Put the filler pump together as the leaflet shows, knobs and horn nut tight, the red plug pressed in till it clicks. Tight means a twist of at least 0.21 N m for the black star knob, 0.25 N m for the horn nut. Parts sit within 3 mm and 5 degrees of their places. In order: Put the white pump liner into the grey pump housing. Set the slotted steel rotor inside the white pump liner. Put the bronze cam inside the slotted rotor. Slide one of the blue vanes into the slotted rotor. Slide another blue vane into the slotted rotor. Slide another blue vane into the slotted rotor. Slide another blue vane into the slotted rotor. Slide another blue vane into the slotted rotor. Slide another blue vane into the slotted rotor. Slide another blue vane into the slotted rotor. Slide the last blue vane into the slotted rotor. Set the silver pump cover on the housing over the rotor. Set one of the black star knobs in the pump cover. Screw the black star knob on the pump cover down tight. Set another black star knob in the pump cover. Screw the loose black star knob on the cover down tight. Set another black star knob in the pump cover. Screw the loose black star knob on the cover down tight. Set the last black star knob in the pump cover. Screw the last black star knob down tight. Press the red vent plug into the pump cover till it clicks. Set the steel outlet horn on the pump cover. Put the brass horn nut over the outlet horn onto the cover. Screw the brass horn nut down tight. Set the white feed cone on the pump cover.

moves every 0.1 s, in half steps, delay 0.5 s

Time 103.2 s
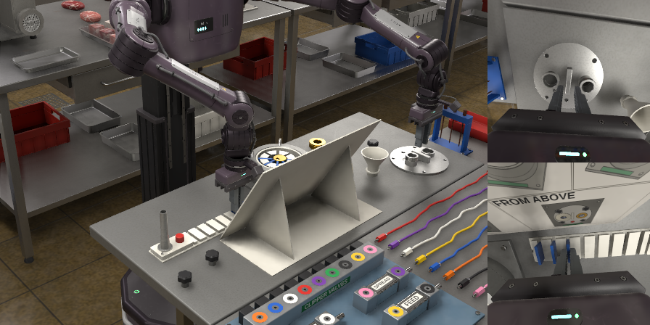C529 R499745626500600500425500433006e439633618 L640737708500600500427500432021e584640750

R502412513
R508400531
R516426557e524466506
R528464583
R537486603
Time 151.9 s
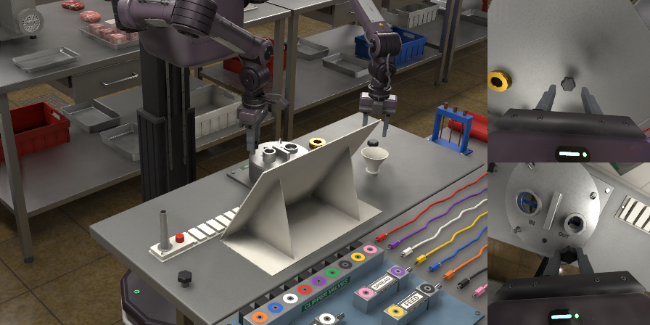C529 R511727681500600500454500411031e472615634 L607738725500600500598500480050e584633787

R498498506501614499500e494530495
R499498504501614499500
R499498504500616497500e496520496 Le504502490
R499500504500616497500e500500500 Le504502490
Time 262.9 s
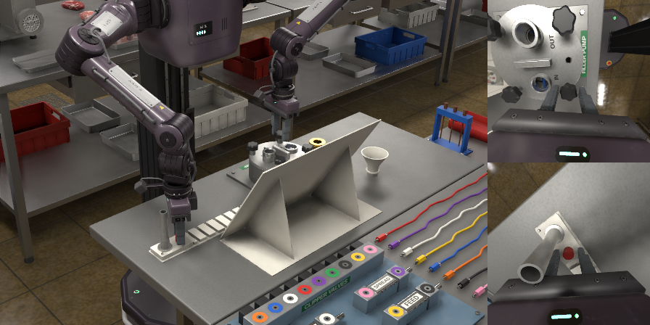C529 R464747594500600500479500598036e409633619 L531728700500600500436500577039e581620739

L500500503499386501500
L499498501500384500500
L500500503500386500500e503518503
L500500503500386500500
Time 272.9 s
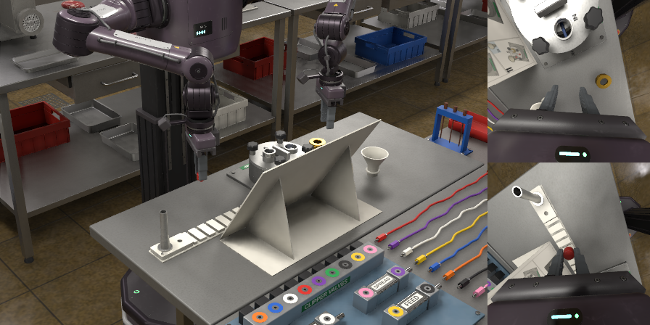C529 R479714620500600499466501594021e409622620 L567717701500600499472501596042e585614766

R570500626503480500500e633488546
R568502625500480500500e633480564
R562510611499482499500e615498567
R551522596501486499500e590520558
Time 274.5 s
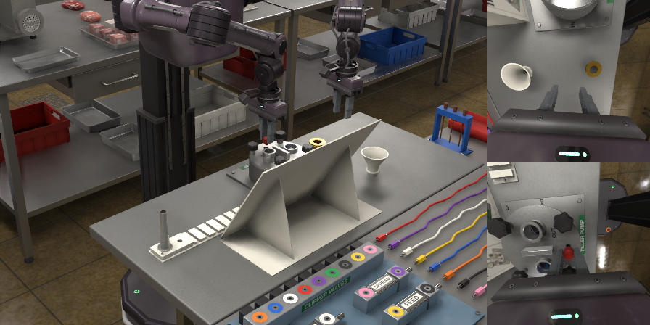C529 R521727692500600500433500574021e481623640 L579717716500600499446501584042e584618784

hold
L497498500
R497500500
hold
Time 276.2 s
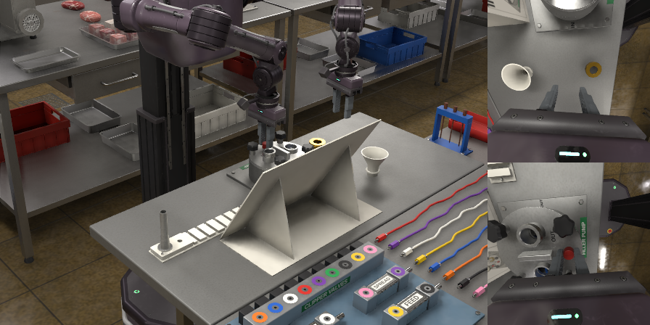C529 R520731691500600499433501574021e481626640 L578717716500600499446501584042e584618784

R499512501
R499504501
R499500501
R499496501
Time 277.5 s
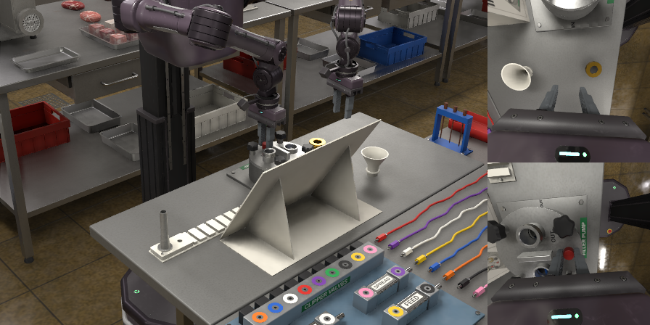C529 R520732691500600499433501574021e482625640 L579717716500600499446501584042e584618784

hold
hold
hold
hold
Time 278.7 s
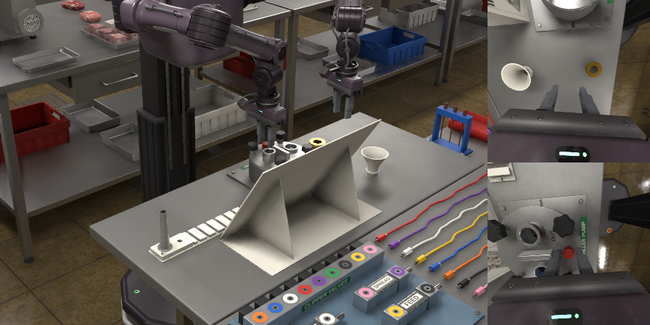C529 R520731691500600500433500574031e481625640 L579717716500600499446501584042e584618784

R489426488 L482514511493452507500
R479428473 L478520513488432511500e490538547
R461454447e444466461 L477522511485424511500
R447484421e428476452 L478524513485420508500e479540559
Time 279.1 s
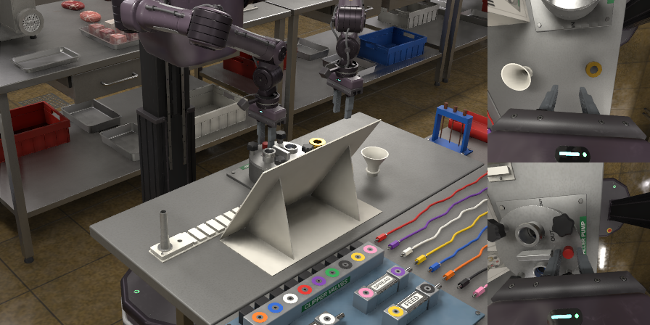C529 R520731691500600500433500574031e481625640 L578717716500600499445501583042e584618784

R436498400e406484446 L478524513482418505500
R427502387 L480524514482418503500
R425502383 L481522512482418500500
R425502383 L482522514481418497500
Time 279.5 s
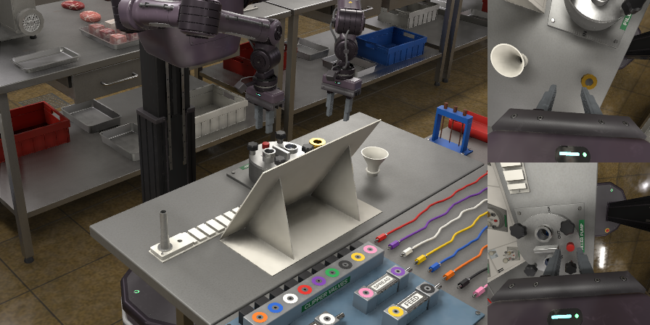C529 R518716687501600500432501574037e476617636 L575721718495600491416501554056e582623791

R425502385499502501500e384496480 L485524516483418495500
R426502384e389496492 L487524518484418491500
R428502382e395504501 L487524521485420490500
R428502388 L487522521487422488500
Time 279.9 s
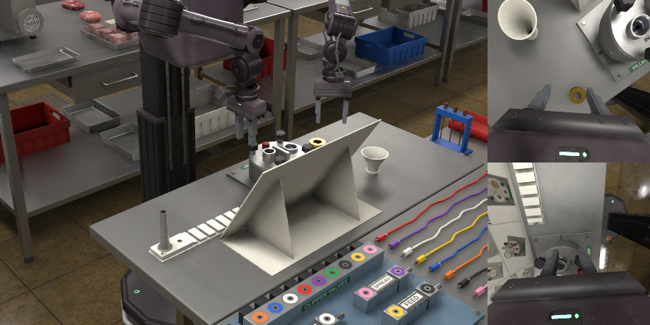C529 R503715664501600500432500574039e454613624 L571727721502597477400501493070e577631804

R441502407e424522507 L488518516492436488500e537522434
R455502428e447526506 L491514513495452490500e537526426
R461502439e462516507 L492514515497458492500
R458500433e465506509 L497512516497462492500
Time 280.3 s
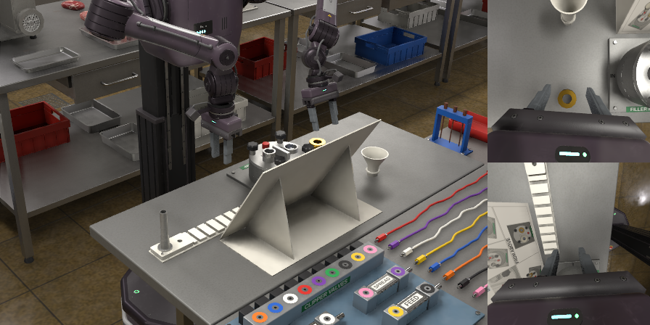C529 R485716635500600500433500574039e420613619 L568733725527592473429500430070e574634809

R444500413 L497516513497468492500
R433500398 L496518510498474493500
R436502400 L496514504500484497500
R447502418 L499510501
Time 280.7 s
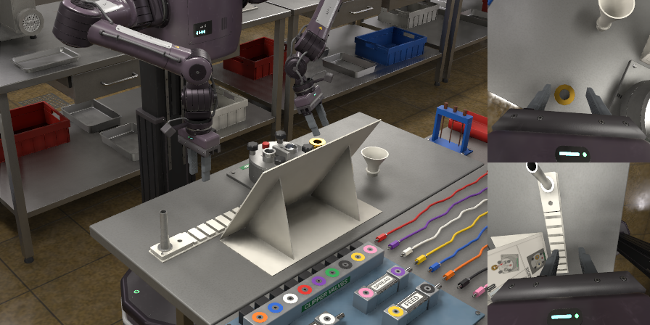C529 R475717618500600500433500574039e408617621 L566736728542589482460500408070e580638798

R464500447
R480500471
R492500491
hold
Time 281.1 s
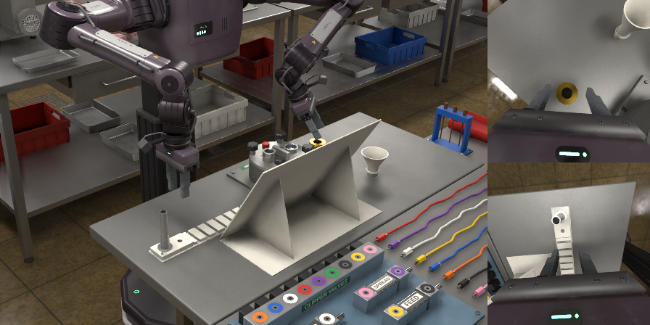C529 R462717598500600500433500574039e399620623 L565740730549586490481500402070e584646780

R500498503 L500498503
hold
hold
hold
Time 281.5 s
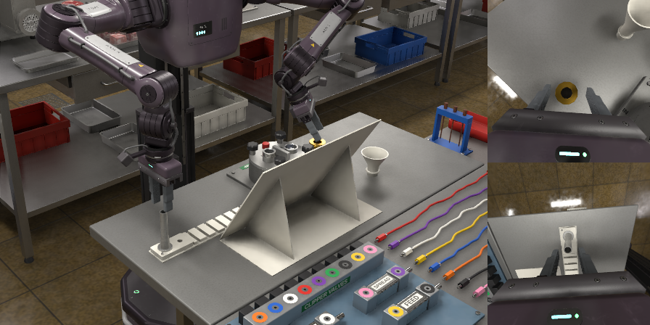C529 R455718587500600500433500574039e397621624 L565741730549587491482500402070e584648778

hold
L500500503
R502496504 L500500506
L500500506
R502498504
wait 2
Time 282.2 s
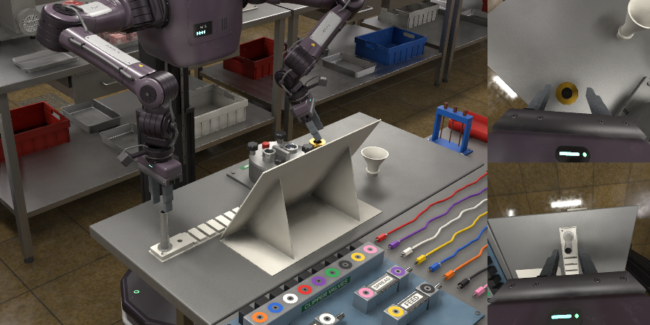C529 R455718587500600500433500574039e397621624 L565741730549587491482500402070e584647778

R500512503
R502530504
R502552504e514528491
R500566503e518536489
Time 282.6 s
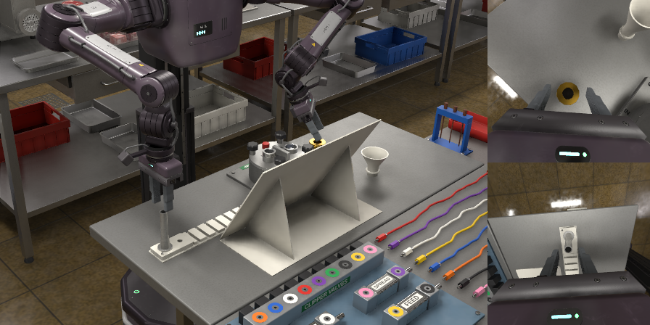C529 R456718587500600500433500574039e397621624 L565741730549587491482500402070e584647779

R499558501
R501536501
R500516503
hold
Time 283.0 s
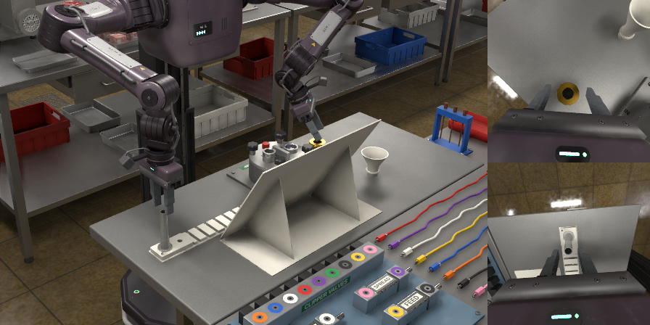C529 R456721587500600500433500574039e398622623 L565741730549587491482500402070e584647779

hold
R499498501500498500462
R499498501
R499498501500500500500
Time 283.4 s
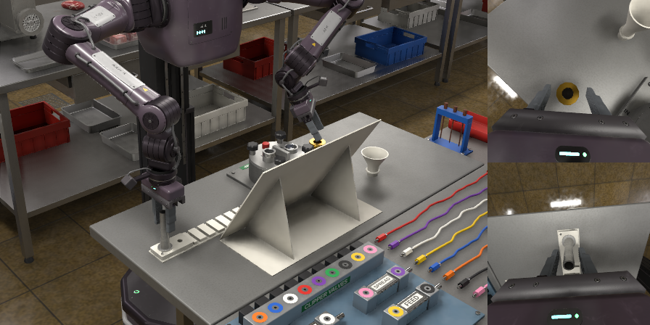C529 R456734587500600500433500574039e401628622 L565741730549587491482500402070e584647779

hold
hold
hold
hold
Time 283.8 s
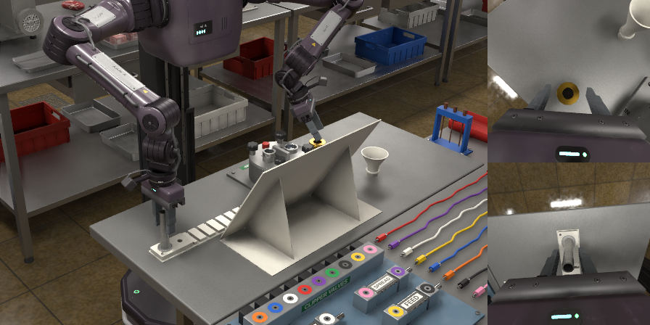C529 R456734587500600500433500574039e401628622 L565741730549587491482500402070e584647779

hold
R500470503
R502438504
R508406515
R519386530
R539392556
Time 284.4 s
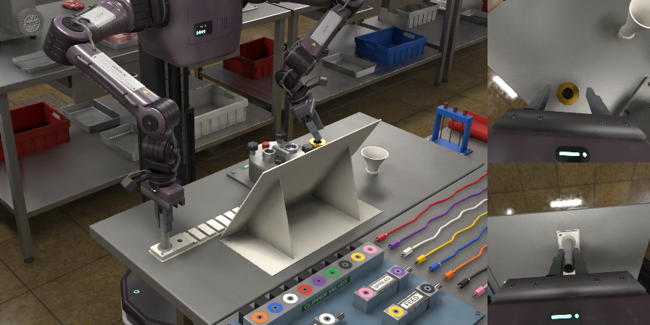C529 R456734587500600500433500574018e401628622 L565741730549587491482500402070e584647779

R559416579e520466496
R574452598e542462489
R583484608e560464484
R585498613e574466483
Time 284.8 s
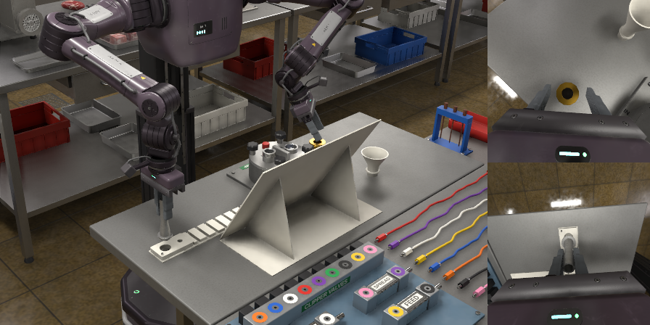C529 R457722588500600500433500574018e397625623 L565741730549587491482500402070e584647779

R583500614e584472484
R583498614e597480487
R585498615e606480492
R585498613e618470506
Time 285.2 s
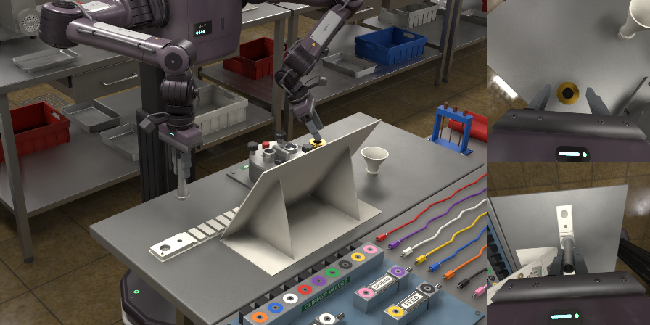C529 R469704604500600499433500574018e400618623 L565741730549587491482500402070e584647779

R585500613e624474517
R583500611e620486524
R582498610
R573500599
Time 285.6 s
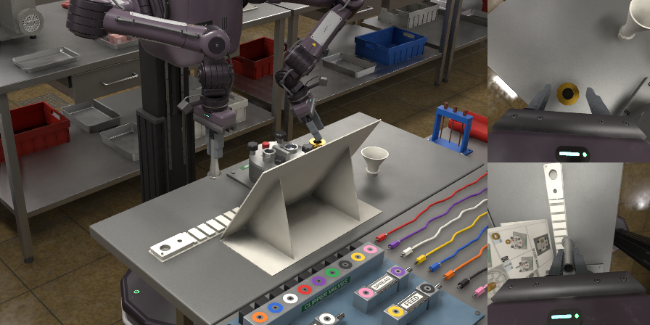C529 R488704628500600499433500574018e418612620 L565741730549587491482500402070e584647779

R559504584
R542508558
R523510534
R509508514
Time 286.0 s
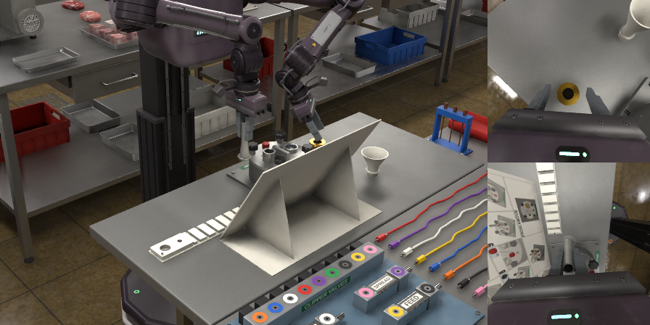C529 R507704653499600500433500574018e446607623 L565741730549587491482500402070e584647779

R499506501
hold
hold
hold
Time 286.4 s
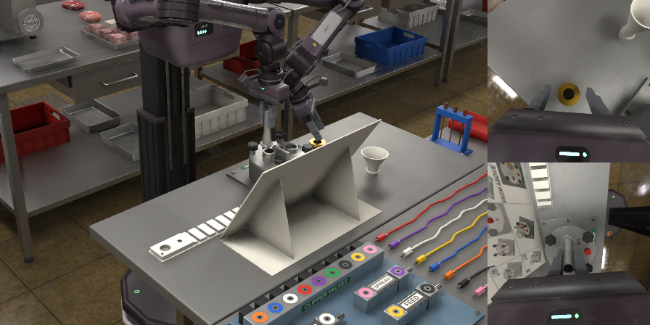C529 R522706672499600500433500574018e467610632 L566741731549587491482500402070e584647779

hold
hold
R496498499
R494498498e499494501
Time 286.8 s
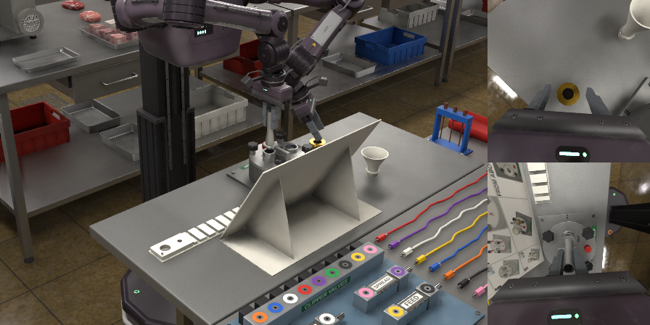C529 R522707673500600500433500574018e468610632 L565741730549587491482500402070e584647779

hold
hold
hold
R497504500 L496514499500496500500
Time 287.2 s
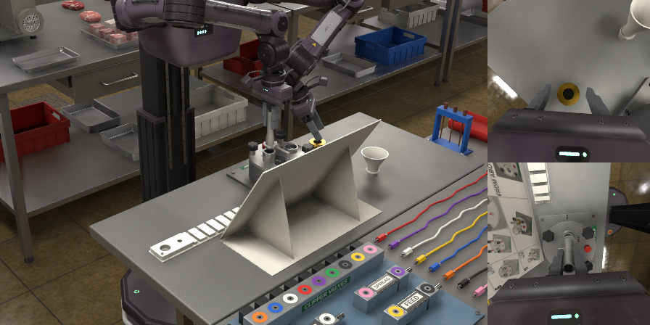C529 R522707673500600500433500574018e468610632 L565741731549587491482500402070e584647779

R496510499 L494530500500492500500
R497514497 L494536500
R499514499 L496532499
R496512502 L497518500
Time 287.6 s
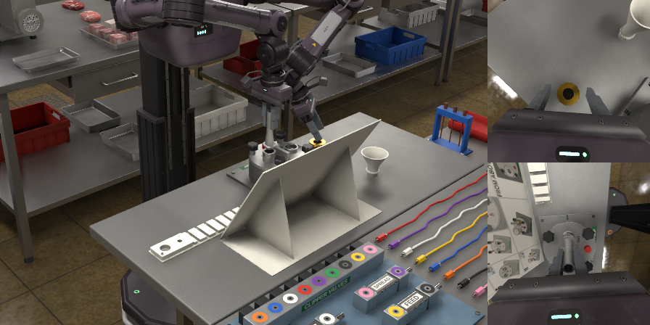C529 R522707673500600500433500574018e467609632 L565741731549587491482500402070e584647779

R496508502
R496504502 L497498500
hold
hold
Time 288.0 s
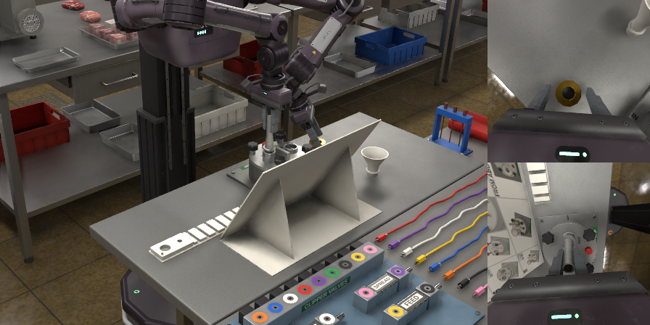C529 R522710672500600500433500574018e468611632 L565748730549587493486500401070e583650777

hold
hold
L496498499
L494496498
hold
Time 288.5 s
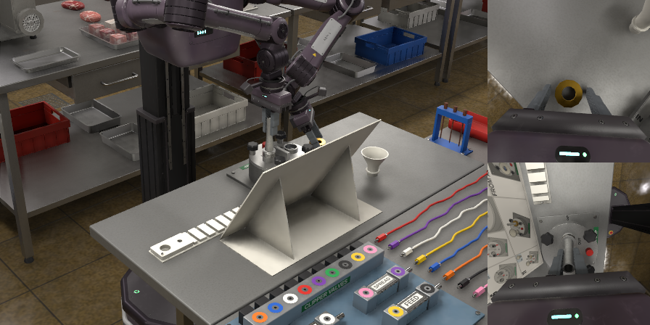C529 R522711673500600500433500574018e468612632 L565749730549587493486500401070e583650777

R497500500
hold
hold
R497500500500500500516 L497500500500500500460
L497500500500500500460
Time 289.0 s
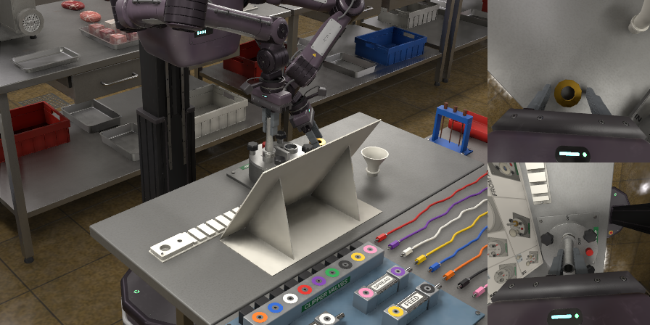C529 R522711673500600500433500574018e468612632 L565749730549587493486500401070e583651777

L497498500499500499460
hold
L497498500500500500460
L497498500500500500460
L497498500501500499490
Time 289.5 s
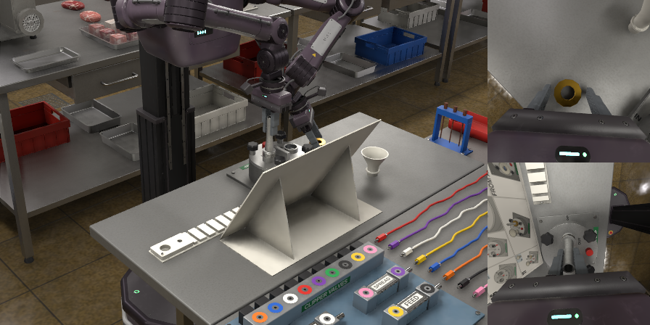C529 R522711673500600500433500574018e468612632 L565749730549587493486500401070e583651777

L497498500501500499490
L496498499500500500490
hold
L497498500
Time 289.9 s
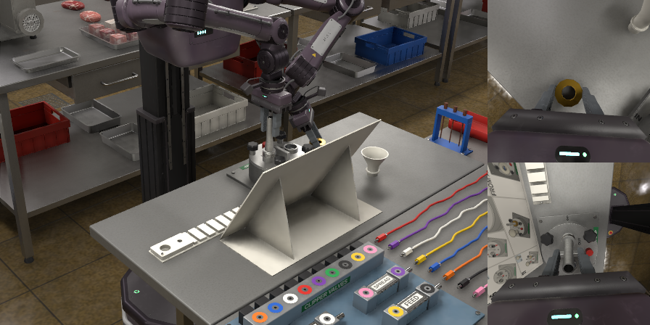C529 R522712673500600500433500574034e468612632 L565749730549587492486499401052e583651777

hold
hold
hold
hold
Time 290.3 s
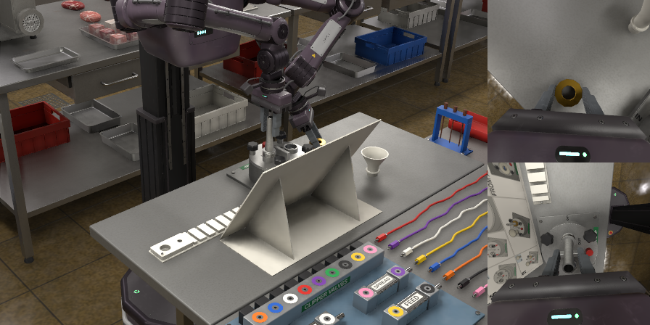C529 R522712673500600500433500574034e468612632 L565749730550586493486500401052e583651776

R497472500
R497442500 L497494500
R494422498e478442507 L494470498e502496489
R491418495e472430513 L488448492e508486467
R487448488e475456504 L485444484500500500500e515458417
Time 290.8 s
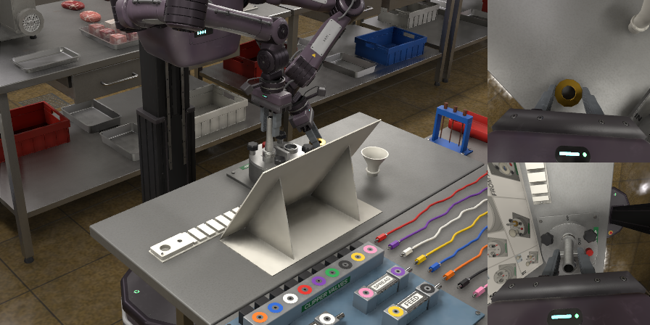C529 R522712673500600500433500574034e468612632 L565749730550587492486500401052e583651776

R485484481 L483450480e514430382
R486500474 L487452478501502499500e500418388
R484500475 L488454481e493422408
R485500481 L485456484501500499500e486432426
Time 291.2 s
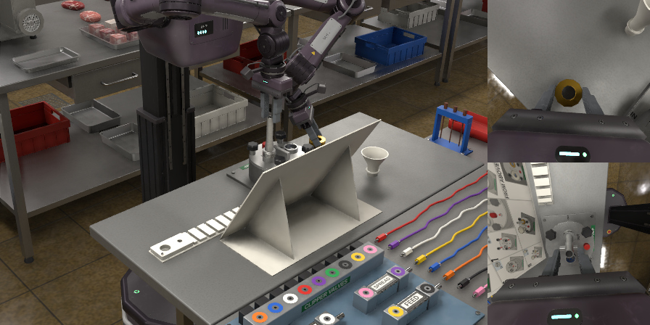C529 R522696672500600500433500574034e464601633 L564744729549587492485499401052e584650774

R482500476499500499500 L479448479e475432422
R464510447 L459428450500502500500e453406399
R447522415 L442408424500506500500e424376395
R435528392 L427388401501506499500e393340410
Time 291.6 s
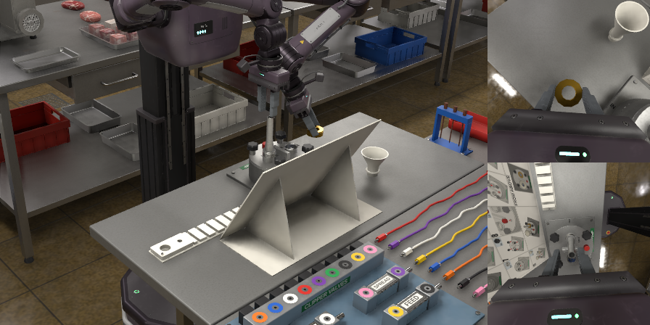C529 R519694668500600500433500574034e460599632 L561735725549587491484499401052e585638755

R426536381 L417378389501506499500e366326446
R426536378e410536471 L411384386500508500500e364348481
R426536378e414538480 L412398388499508501500e372388499
R429538378e426530490 L420432394499508501500e400442489
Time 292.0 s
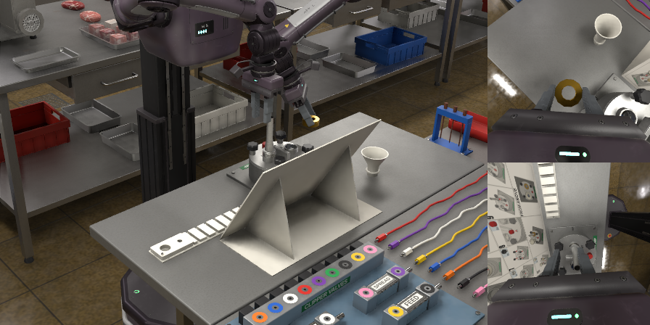C529 R514696658500600499433501574034e453600629 L555721717549587491483499401052e579621736

R432536375 L430470404499506501500e429492466
R436536382e450532496 L449498425499504501500e452514460
R441536397e460544494 L467510452499504501500e470518468
R454528425e476536494 L483512477e485514481
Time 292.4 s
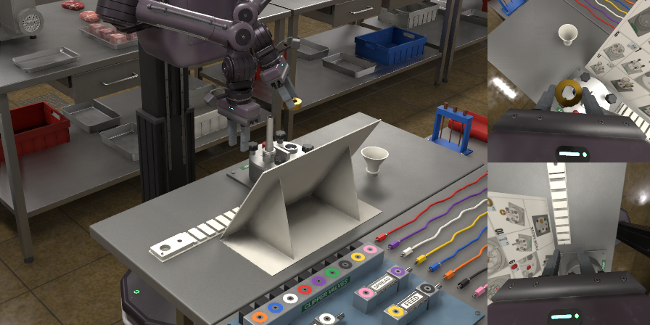C529 R498704631500600500433500574034e433605622 L538696693550586489478500402052e551586722

R472516456 L494508498
R488506481
L502500507
R500498503
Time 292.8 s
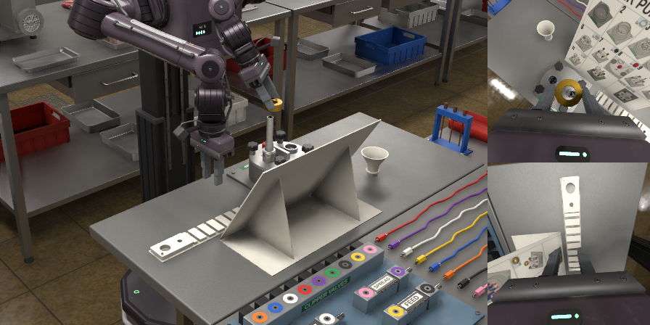C529 R483713604500600500433500574034e418612620 L524691673549586488475500403052e533580716

hold
hold
hold
hold
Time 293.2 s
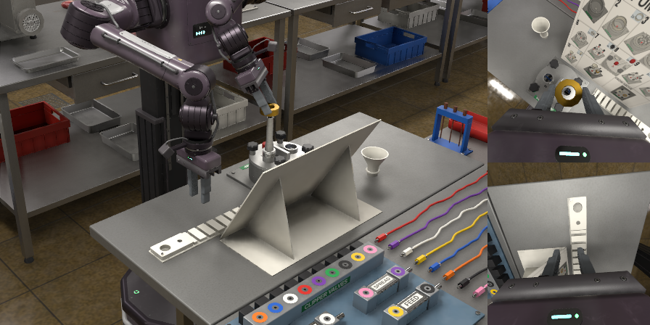C529 R477717594500600500433500574034e414617620 L523693672549586487474500403052e531582714

R503496508 L503498508
hold
hold
R500498503
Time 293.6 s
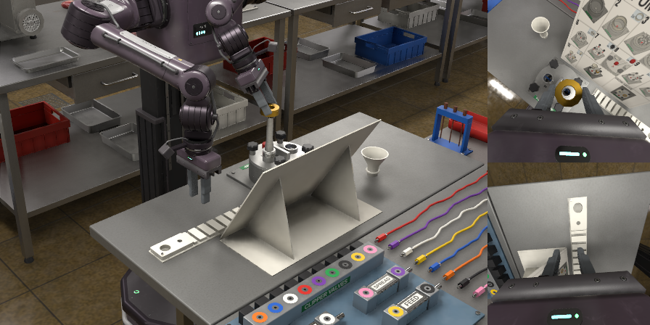C529 R477717594500600500433500574034e414617620 L523693671549586487474500403052e531582714

hold
hold
L500504506
L502514504
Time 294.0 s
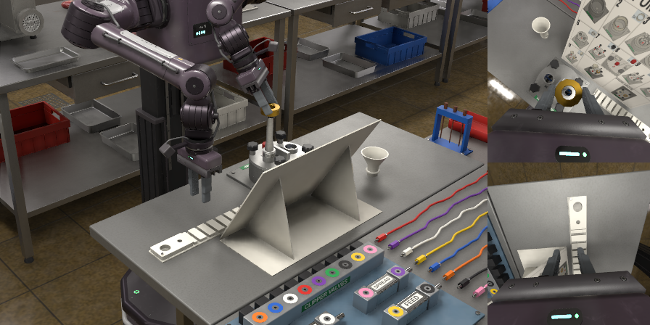C529 R477717595500600500433500574034e414617620 L523693672548586487474500403052e532582714

L502532504
L500550503
L499566501e505554459
L499574501e519576455
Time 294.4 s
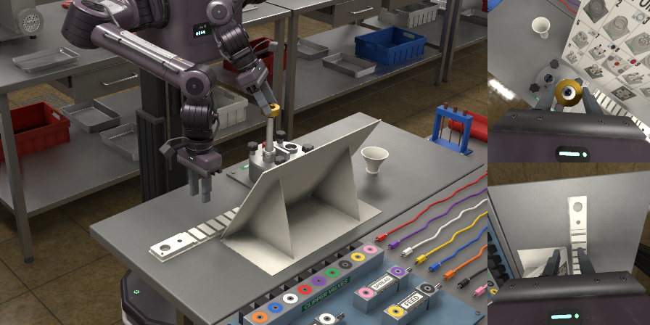C529 R477717595500600500433500574034e414617620 L523693672549586487474500403052e532582714

L500570503e522578463
L500558506e510560474
L499538504e505538483
L499522504e506528490
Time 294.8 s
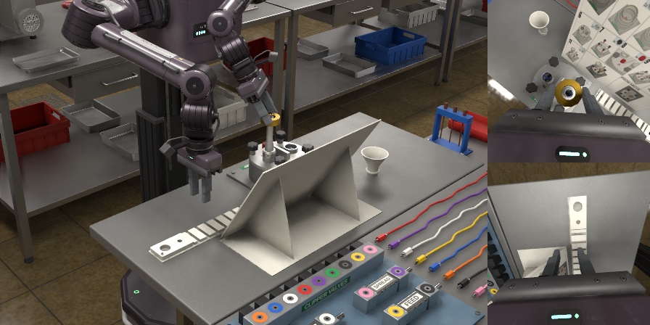C529 R477717595500600500433500574034e414617620 L523702672549586487474500403052e531586710

L499510504
hold
hold
L500502503
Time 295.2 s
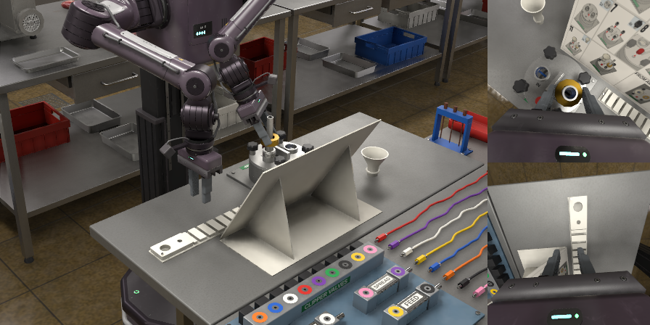C529 R478717595500600500433500574034e414617620 L523717672549586487474500403052e534601702

L500508503
L500514503
L500514503
L500510503
L500506503e513518498
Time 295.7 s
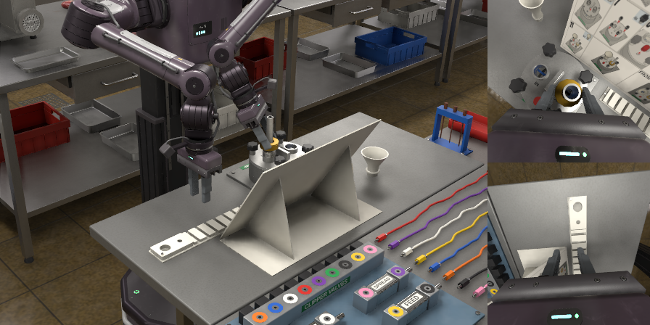C529 R477717595500600500433500574034e414617620 L523719672549586487474500403052e535605700

hold
L500500503
hold
hold
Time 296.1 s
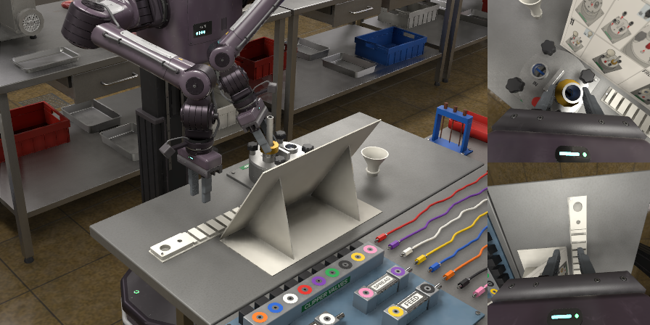C529 R477717595500600500433500574034e414617620 L523723672549586487474500403052e534608699

L500498500500538500500e528500511
L499498499500578500500e562502526
L499498499500590500500e576498538
L499498499500588500500
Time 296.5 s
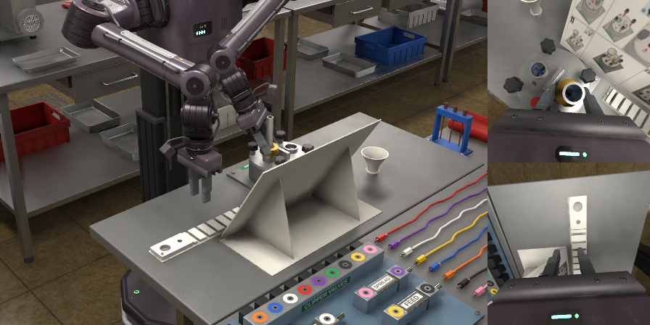C529 R478717595500600500433500574034e414617620 L523724672548586487474500403052e536610699

L497500500500584500500
L497500500500580500500e559462560
L496500502503578500500
L496500502503578500500
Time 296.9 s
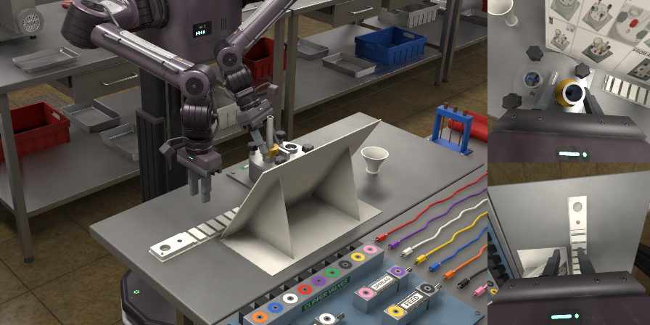C529 R478717595500600500433500574034e414617620 L523724671537586466433500426052e546609704

L496500502500578500500e546486560
L496498502500578500500e556510566
L496498502500578500500e559526566
L495498503500582500500e546530554
